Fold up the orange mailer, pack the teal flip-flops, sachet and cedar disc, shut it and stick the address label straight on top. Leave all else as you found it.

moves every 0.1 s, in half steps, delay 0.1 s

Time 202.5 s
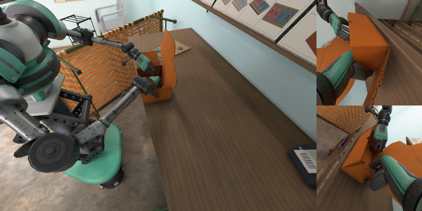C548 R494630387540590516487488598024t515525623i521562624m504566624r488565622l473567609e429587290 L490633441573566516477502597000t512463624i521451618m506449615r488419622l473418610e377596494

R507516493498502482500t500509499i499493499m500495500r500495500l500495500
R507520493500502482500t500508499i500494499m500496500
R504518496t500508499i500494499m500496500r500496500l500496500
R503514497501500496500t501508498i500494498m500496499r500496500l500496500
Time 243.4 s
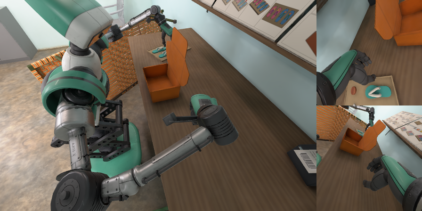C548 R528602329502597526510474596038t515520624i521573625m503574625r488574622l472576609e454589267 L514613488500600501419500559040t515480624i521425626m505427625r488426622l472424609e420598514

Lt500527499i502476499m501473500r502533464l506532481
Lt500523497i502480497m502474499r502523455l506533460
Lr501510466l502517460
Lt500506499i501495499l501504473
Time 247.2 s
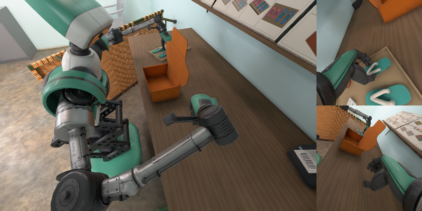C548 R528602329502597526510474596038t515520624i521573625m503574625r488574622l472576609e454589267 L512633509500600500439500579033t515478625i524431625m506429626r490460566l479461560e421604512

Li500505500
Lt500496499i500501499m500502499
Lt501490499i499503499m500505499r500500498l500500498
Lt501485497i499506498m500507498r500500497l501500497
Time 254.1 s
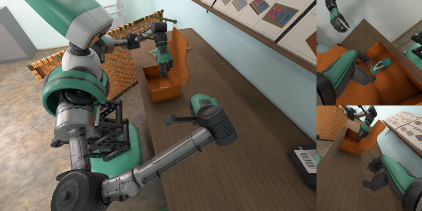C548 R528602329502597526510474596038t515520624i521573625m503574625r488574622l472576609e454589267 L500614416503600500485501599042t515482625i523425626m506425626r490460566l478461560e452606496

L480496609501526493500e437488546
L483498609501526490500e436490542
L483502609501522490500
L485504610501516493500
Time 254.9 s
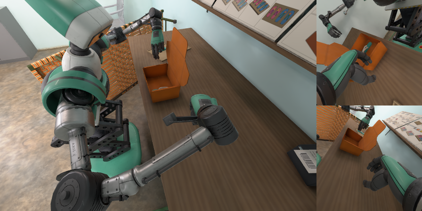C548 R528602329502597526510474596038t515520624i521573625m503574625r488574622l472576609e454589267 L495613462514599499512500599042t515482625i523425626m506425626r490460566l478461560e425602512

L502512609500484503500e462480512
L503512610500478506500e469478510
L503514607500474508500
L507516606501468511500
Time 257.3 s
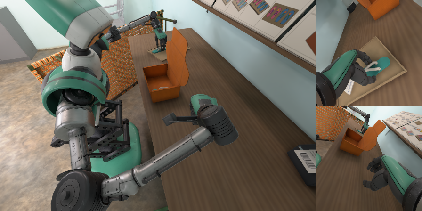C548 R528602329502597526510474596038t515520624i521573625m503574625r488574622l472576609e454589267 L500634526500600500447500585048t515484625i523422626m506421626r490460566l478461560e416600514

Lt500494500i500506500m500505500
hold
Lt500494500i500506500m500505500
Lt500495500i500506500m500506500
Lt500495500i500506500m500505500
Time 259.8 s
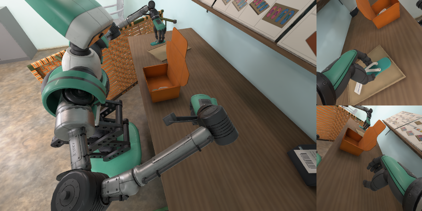C548 R528602329502597526510474596038t515520624i521573625m503574625r488574622l472576609e454589267 L498617523500600500447500585031t514477625i524433625m507429626r490458556l478458551e417595515

L483486402503538503500
L480484393501540501500
L481484392501538501500
L481486392500534503500
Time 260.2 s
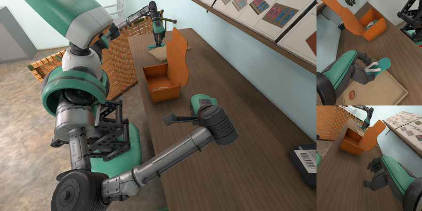C548 R528602329502597526510474596038t515520624i521573625m503574625r488574622l472576609e454589267 L494615503499600503472497596031t514477625i524433625m507429626r490458556l478458551e416596515

L484486392499530501500e517506496
L487484392499526501500e524506494
L491484390500522500500e535510491
L497486390500516500500e543514488
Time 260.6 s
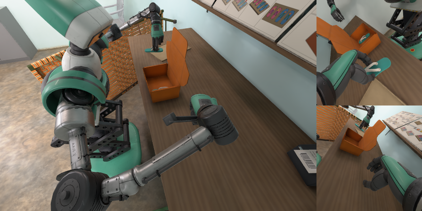C548 R528602329503597526510474596038t515520624i521573625m503574625r488574622l472576609e454589267 L491612480499600504493496600031t514477625i524433625m507429626r490458556l478458551e419597514

L501488391500510500500
L506488392501504501500
L510492390501496501500
L515496390501490499500
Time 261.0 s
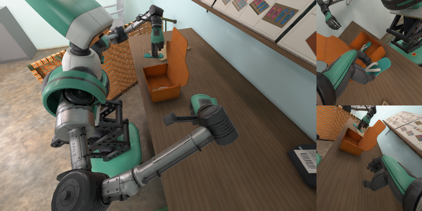C548 R528602329502597526510474596038t515520624i521573625m503574625r488574622l472576609e454590267 L492609456499600506499494600031t514477625i524433625m507429626r490458556l478458551e430601510

L521500393500484497500
L525506394499480499500
L525526407499480499500
L522556428499484499500e522520479
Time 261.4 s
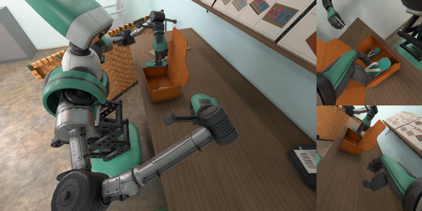C548 R528602329503597526510474596038t515520624i521573625m503574625r488574622l472576609e454589267 L496611433498600506487494599031t514477625i524433625m507429626r490458556l478458551e444603503

L515578457499488499500e495528493
L508588488497490497500e473532506
L502576504497492497500
L500554508
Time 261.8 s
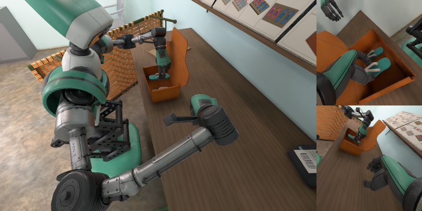C548 R528602329502597526510474596038t515520624i521573625m503574625r488574622l472576609e454589267 L499627425498600505479494598031t514477625i524433625m507429626r490458556l478458551e444609501

L499532504500498500500
L499520501
L500512500
hold
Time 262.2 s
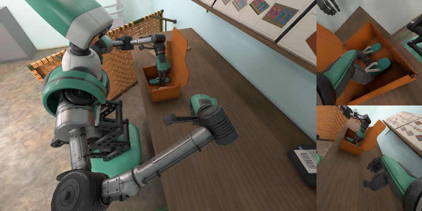C548 R528602329502597526510474596038t515520624i521573625m503574625r488574622l472576609e454589267 L499634426498600505477495597031t514477625i524433625m507429626r490458556l478458551e441612502

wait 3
Lt502484496r500499500
Lt502489497i500503499m499505498r500500501l501501501
Lt501499499i500496500m499499499r500501506l501501503
Lt501505500i500491501m499495500l501502507
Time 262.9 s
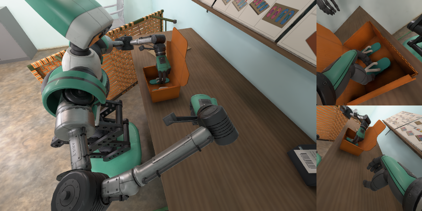C548 R528602329502597526510474596038t515520624i521573625m503574625r488574622l472576609e454589267 L499634426498600505477495597032t515477624i524433625m507429626r490458557l478459552e440612502

Lt500506500i500491500
Lt500506500m500496500r500500502l500501504
Li500498500r500500502
Lt500501500r500500502l500500501
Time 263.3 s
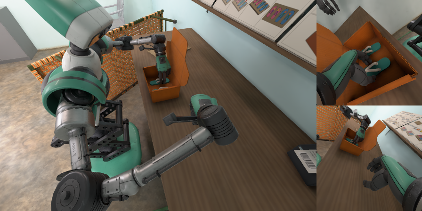C548 R528602329502597526510474596038t515520624i521573625m503574625r488574622l472576609e454589267 L499634426498600505477495597044t515482624i524423625m506424625r490459563l479460558e440612502

Li500501500r500500502l500500501
L499494499r500500502
L500484497
L500452494501506499500r500501501
L499420499501512499500
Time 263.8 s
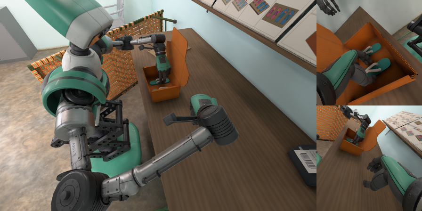C548 R528602329502597526510474596038t515520624i521573625m503574625r488574622l472576609e454589267 L499633426498600505477495597045t515483624i524424625m506423625r490459565l478461559e441612502

L491410519501516499500
L484420545501520499500
L481444575501526499500
L481470596503530497500
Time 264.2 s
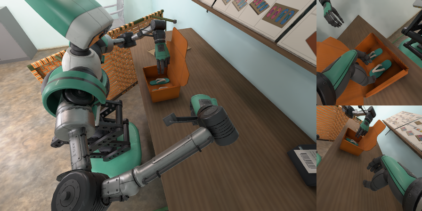C548 R528602329502597526510474596038t515520624i521573625m503574625r488574622l472576609e454589267 L497615430501600506488494599045t515483624i524424625m506423625r490460566l478461559e445606501

L483486606505532497500e458482529
L486494608507534495500e458482526
L492500608507530493500e457486524
L497506611505522491500e459488522
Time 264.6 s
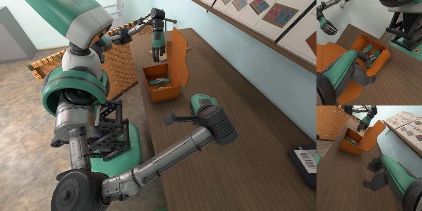C548 R528602329503597526510474596038t515520624i521573625m503574625r488574622l472576609e454589267 L494611451506599508512491599045t515483624i524424625m506423625r490460566l478461559e436602507

L503508610505510491500e459488519
L510510609504496493500e458488516
L517512607503482494500
L523514606500468494500
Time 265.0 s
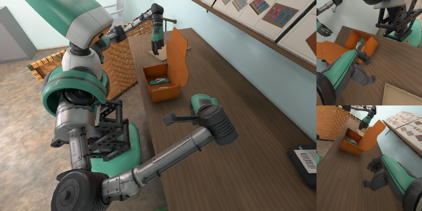C548 R528602329503597526510474596038t515520624i521573625m503574625r488574622l472576609e454589267 L495612475513599510519487597045t515483624i524424625m506423625r490460566l478461559e427599512

L530516602498454496500
L533518595497446497500
L534516587496442499500
L533514580494440500500
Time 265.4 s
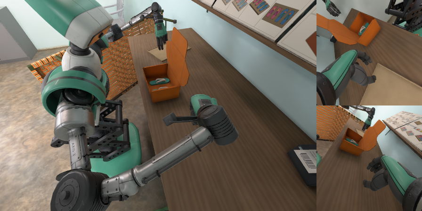C548 R528602329502597526510474596038t515520624i521573625m503574625r488574622l472576609e454589267 L501615497513598512488490599045t515483624i524424625m506423625r490460566l478461559e421598514

L534514573493440499500
L535514569492440500500
L535514569493440502500
L536514567493440502500
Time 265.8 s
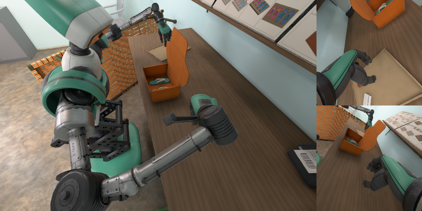C548 R528602329503597526510474596038t515520624i521573625m503574625r488574622l472576609e454589267 L508618513507599510447495584045t515483624i524424625m506423625r490460566l478461559e420598514

L536516567493440502500e508496500
L536516567492438503500
L538516572492438500500
L541518571493440499500
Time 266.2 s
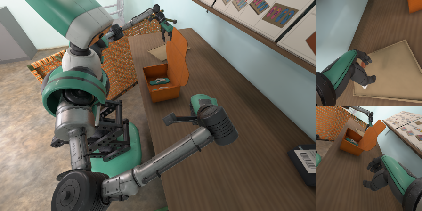C548 R528602329502597526510474596038t515520624i521573625m503574625r488574622l472576609e454590267 L516621528501600505415498553045t515483624i524424625m506423625r490460566l478461559e423598513

L541520571496442499500
L538520566497448500500
L525512541500468500500
L511502515501488499500
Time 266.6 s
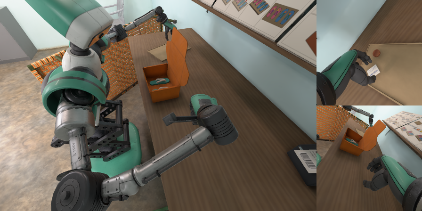C548 R528602329503597526510474596038t515520624i521573625m503574625r488574622l472576609e454590267 L524626543499600499401500514045t515483624i524424625m506423625r490460566l478461559e430598511

hold
hold
hold
Lt500503501i499495501m500505498
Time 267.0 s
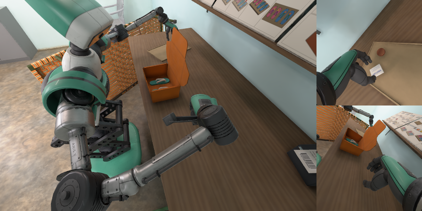C548 R528602329503597526510474596038t515520624i521573625m503574625r488574622l472576609e454590267 L525626545500600500400500509045t515483624i524424625m506423625r490460566l478461559e431598511

Lt500512502i497486502m499520487
Lt500521500i495477500m499528471
Lt500524498i494478498m500526459
Lt500517497i494485496m501512466
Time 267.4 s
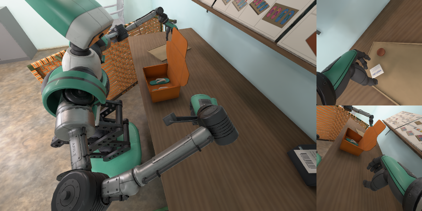C548 R528602329502597526510474596038t515520624i521573625m503574625r488574622l472576609e454590267 L525626545500600500400500509058t515499626i520404627m505449603r490460566l478461559e431598511

Lt500509498m501504483
Lm500501494
Li500497499m500500496
hold
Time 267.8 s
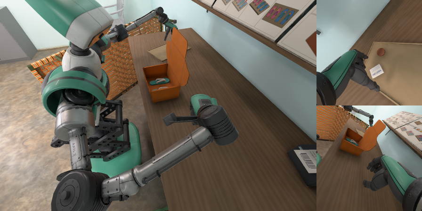C548 R528602329502597526510474596038t515520624i521573625m503574625r488574622l472576609e454590267 L525626545500600500400500509070t515512623i515397625m506457577r490460566l478461559e431598511

L500502500t500498501i500503501
L501508499t500492501i500510501
L501514499500498500500t500488501i500512501
L501518499t500487501i500511496
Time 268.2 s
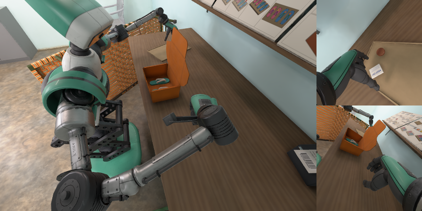C548 R528602329502597526510474596038t515520624i521573625m503574625r488574622l472576609e454590267 L526627545500600500400500509063t515508624i515404626m506456574r490460566l478461559e431598511

L500522500i500510490
L500524500i500505493
L499526501t500499497i500503492
L500524500t501495493i500503494
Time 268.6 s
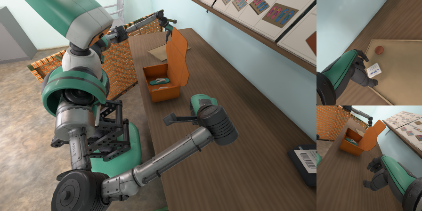C548 R528602329502597526510474596038t515520624i521573625m503574625r488574622l472576609e454590267 L526632545500600500400500508046t515497625i515416618m506456574r490460566l478461559e430600511

L499524499t500492489
L499522499t500496493
L499518501t499497492
L499514501t500498501i500503499
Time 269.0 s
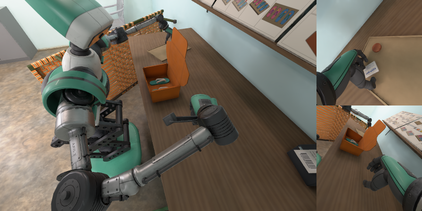C548 R528602329502597526510474596038t515520624i521573625m503574625r488574622l472576609e454590267 L526638545500600500400500508037t515489615i515419612m506456574r490460566l478461559e429602511

L500512500t500493501i501508499m500500497r500500497l501500498
L500510500t500499498i500499500m500501500r500499500l501500500
Lt500500496m500500501r500500501
Lt500500496
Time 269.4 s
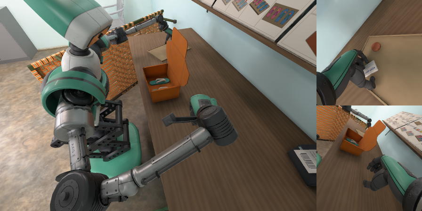C548 R528602328503597526510474596038t515520624i521573625m503574625r488574622l472576609e454589267 L525638545500600500400500508033t515488612i516422611m506457573r490460565l479461559e429602510

Lt500499498
Lt501497496i500501497
Lt501495497i500503497
Lt501494497i500504497
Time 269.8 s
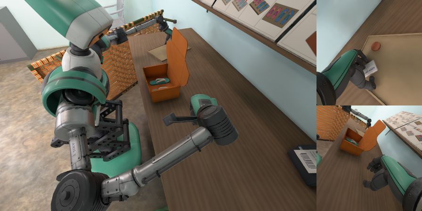C548 R528602329502597526510474596038t515520624i521573625m503574625r488574622l472576609e454590267 L526639545500600500400500508032t516485608i516421609m506456574r490460566l479461559e429603510

Lt501495499i501504499
Lt501495500i501505500
Li501505500
Li500505500
